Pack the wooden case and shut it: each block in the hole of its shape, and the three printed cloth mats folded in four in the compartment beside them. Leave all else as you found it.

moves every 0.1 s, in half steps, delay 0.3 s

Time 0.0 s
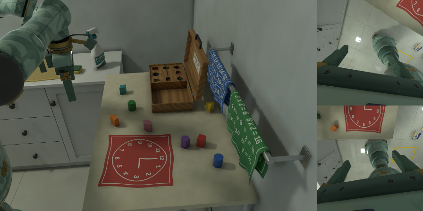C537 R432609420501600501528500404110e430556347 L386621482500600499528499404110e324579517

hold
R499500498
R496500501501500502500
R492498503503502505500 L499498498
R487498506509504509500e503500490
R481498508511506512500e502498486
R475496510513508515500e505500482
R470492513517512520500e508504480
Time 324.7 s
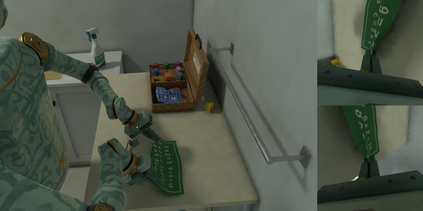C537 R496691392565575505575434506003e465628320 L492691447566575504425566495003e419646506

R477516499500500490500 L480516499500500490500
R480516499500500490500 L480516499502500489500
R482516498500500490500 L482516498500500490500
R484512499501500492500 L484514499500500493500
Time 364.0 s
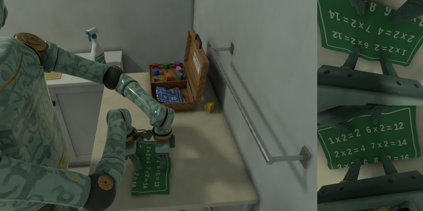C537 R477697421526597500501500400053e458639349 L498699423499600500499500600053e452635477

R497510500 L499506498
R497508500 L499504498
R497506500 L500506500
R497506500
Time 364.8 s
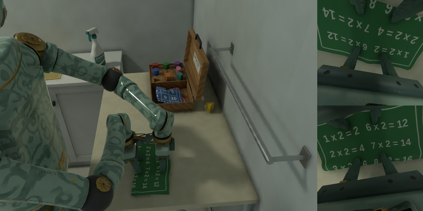C537 R476701421526597500502500400053e457641349 L498702424500600500499500600053e451637476

hold
hold
L498506501
R499508498501500502496 L498506501498498501496
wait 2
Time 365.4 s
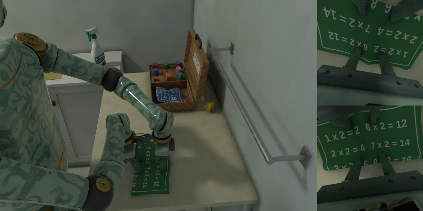C537 R476701421527596500502500400048e457641349 L498702424500600501499499600048e451637476

hold
R500508500500500503496 L498508501500500500496
hold
hold
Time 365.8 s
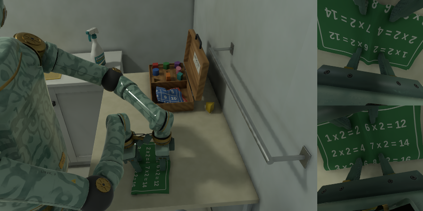C537 R476701421527596500502500400044e457641349 L498702424500600500498500600044e451637476

hold
R499508498500502500495 L500506500498500501495
hold
hold
hold
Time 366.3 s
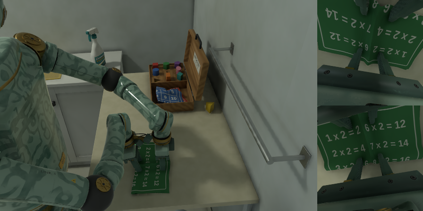C537 R476701421526597500502500400040e457641349 L498702424501600500499500600041e451637476

R499508498501500502496 L500506500500500500496
hold
hold
hold
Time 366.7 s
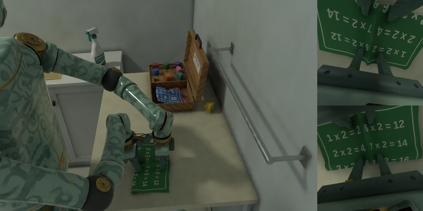C537 R476701421526596500502500400033e457641349 L498702424500600500499500600033e451637476

R498508501500500500495 L498506501498500501495
hold
hold
hold
R499508498501500502496 L500508500501498502496
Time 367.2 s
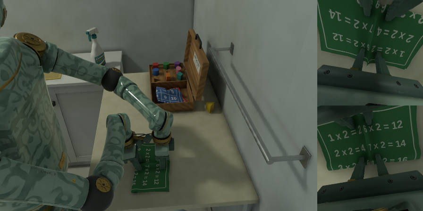C537 R476701421526596500502500400028e457641349 L498702424500600500499500600028e451637477

hold
L500506500498500501500
hold
R500508500498500501495 L500508500500500500495
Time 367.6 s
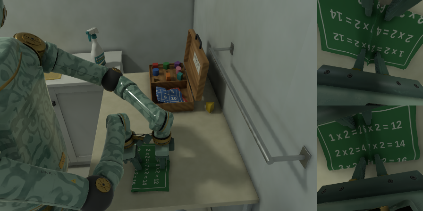C537 R476701421527596501502500400025e457641349 L498702424500600500498500600024e451637476

hold
hold
R499508498
R499508498501500502496 L500506500498500501496
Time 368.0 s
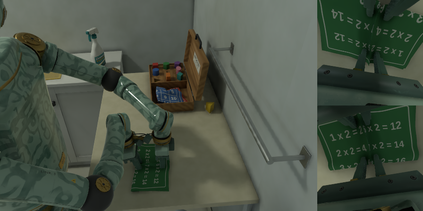C537 R476701421526596500502499400020e457641349 L498702424500600500499500600020e451637476

hold
hold
hold
R499508498498502501494 L501508502500500500494
hold
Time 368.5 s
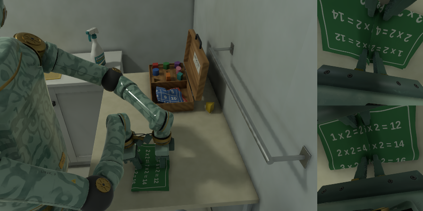C537 R476701421526597501502500400017e457641349 L498702424500600500499500600017e451637476

hold
R500508497
R500508497500500500494 L498506501500500500494
R500508497500500500494 L498506501500500500494
hold
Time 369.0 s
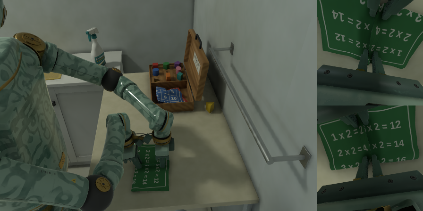C537 R476701421526597500502500400012e457641349 L498702424500600500499500600012e451637476

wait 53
R500504500 L500504503
R500500500 L500500503
R502494499 L500494500
R500486497 L500484500
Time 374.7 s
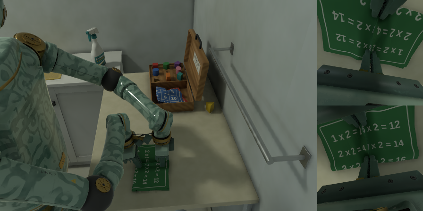C537 R476701421526596501502500400003e457641349 L498702423501600500499500600004e450637477

R499478498 L498476501
R498474501 L498474501
R498474501 L500474500
R500474500 L500474500
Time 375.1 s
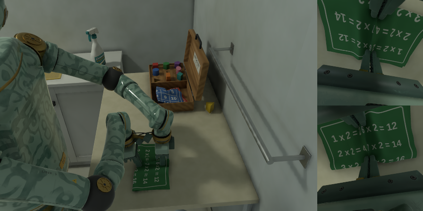C537 R476698421526596500502500400003e457641348 L498700424500600500499500600004e451636477

R502474499 L500474500
R500472500 L498474501
R500474500 L498472501
R500474500 L499472498
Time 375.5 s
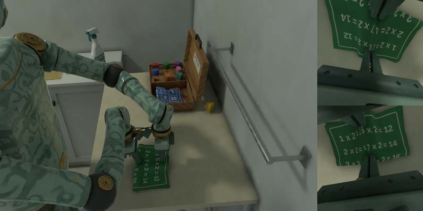C537 R476693421526596500502500400003e459639348 L498694424500600500499500600004e452634479

R499474498 L499474498
R497474500 L499474498
R500470500 L498472501
R500468500 L498470501
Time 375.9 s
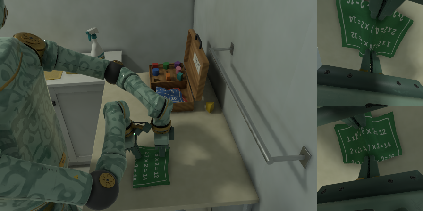C537 R476687421526597501502500400003e461636348 L498688424500600500499500600004e453631480

R500468500 L500468500
R500468500 L500466500
R498466501 L497466500
R500464500 L497466500
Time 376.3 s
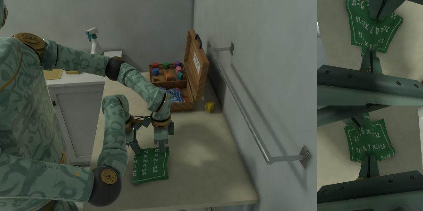C537 R476680421526596500502500400003e463633348 L498682424500600500499500600004e454627481

R500466500498498501500 L500466500501498502500
R503468498498496501500 L501466502501496502500
R508470497498492501500 L505470504498492501500
R511472495497486500500 L511472505497486502500
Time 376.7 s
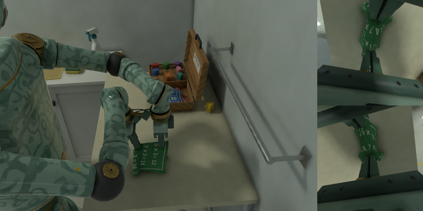C537 R477673421526597500502500400003e465628348 L498674424500600500498500600004e456623482

R519476492497478500500 L515476507495478503500
R522480489496472501500 L519480509495474503500
R526482489494470499500 L521480509495470503500
R528484490496470498500 L521480509495470503500
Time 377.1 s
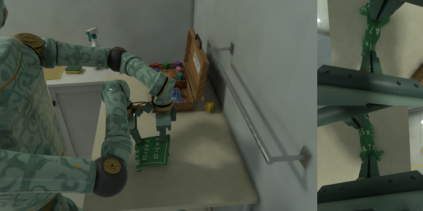C537 R479666420526597501511498401003e467623348 L500668425499600498490502599004e458618483

R528484490496470498500 L520482511494470502500
R528484490494470499500e500504490 L519484509494470502500
R528484490494470499500e499506491 L519486509494468502500
R529486489496468498500 L519486509494468502500
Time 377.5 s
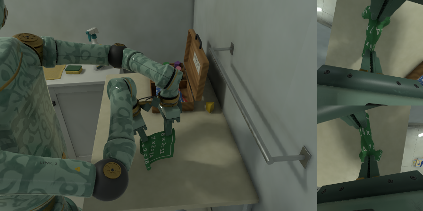C537 R485663418526597504533495406003e468622345 L504664427497600494468505595004e458615484

R530486491496468498500 L519484509494470502500
R530488491495470496500 L517486507493470500500
R531488493497470495500 L517486507493470500500
R531488493497470495500 L516488508494470499500
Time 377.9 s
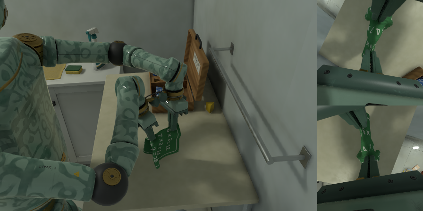C537 R491659416525597506554491416003e468623343 L509661429498599488446509584004e458613485

R531488493495468496500 L515488507494470499500
R531490493496468498500 L515490504493470500500
R533490494498470497500 L516490506494470499500
R535490495497470495500 L515490507493470497500
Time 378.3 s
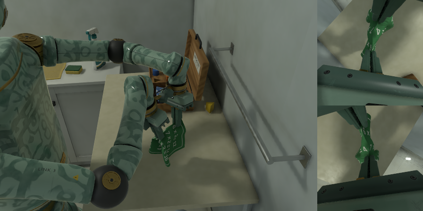C537 R498657414526596509572487432003e468623341 L512658431502599483428513568004e458611487

R535490495497468495500 L513492505493470497500
R534492496498468494500 L512492504493470497500
R534494496498470494500 L512492504493470497500
R534494496498470494500 L514494502495470496500
